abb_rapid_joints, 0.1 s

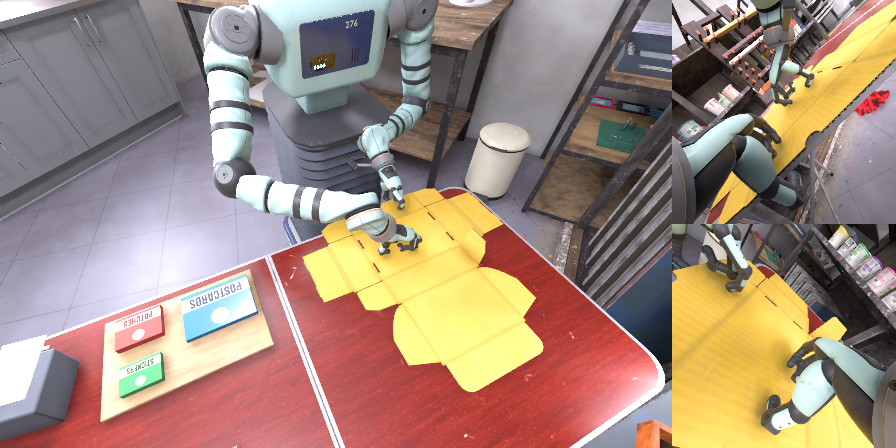R joints 51 30 -49 83 84 -65 -13, 504 -26 1, 1 0 -100, 25 97 0, 29, tips 13 11 91, 13 68 91, 5 37 63. L joints 6 17 -56 117 -23 -84 89, 362 48 -6, 38 1 -93, -93 0 -38, 29, tips 13 -11 91, 13 -68 91, 5 -37 63. Torso joints 185. Base. Camera 875 -333 636, -62 24 -75, 41 91 -5
T_ROB_R: MoveAbsJ [51.3,29.9,-49.5,83.4,83.9,-65.1,-12.5], vmax, fine, tool0;
T_ROB_R: g_MoveTo 28.6;
T_ROB_R: Set_thumb [12.8,11.1,90.7];
T_ROB_R: Set_index [12.9,67.9,91.2];
T_ROB_R: Set_middle [5.1,36.7,62.7];
T_ROB_L: MoveAbsJ [6.3,17.4,-55.8,117.5,-22.8,-84.3,89.1], vmax, fine, tool0;
T_ROB_L: g_MoveTo 29.1;
T_ROB_L: Set_thumb [13.1,-10.6,90.8];
T_ROB_L: Set_index [13.0,-68.1,91.3];
T_ROB_L: Set_middle [5.1,-36.6,62.7];
Set_torso [185.4];
Set_base [0.0,0.0,0.0];

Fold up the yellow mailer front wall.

T_ROB_R: MoveAbsJ [50.8,29.1,-49.7,81.8,83.6,-64.3,-14.1], vmax, fine, tool0;
T_ROB_R: g_MoveTo 34.2;
T_ROB_R: Set_thumb [13.6,9.7,91.1];
T_ROB_R: Set_index [12.0,75.4,94.1];
T_ROB_R: Set_middle [5.1,36.7,62.8];
T_ROB_L: MoveAbsJ [7.8,16.8,-54.2,116.6,-21.0,-83.8,87.9], vmax, fine, tool0;
T_ROB_L: g_MoveTo 29.3;
T_ROB_L: Set_thumb [12.5,-10.6,90.8];
T_ROB_L: Set_index [12.6,-67.9,91.5];
T_ROB_L: Set_middle [5.1,-36.6,62.8];
Set_torso [184.6];
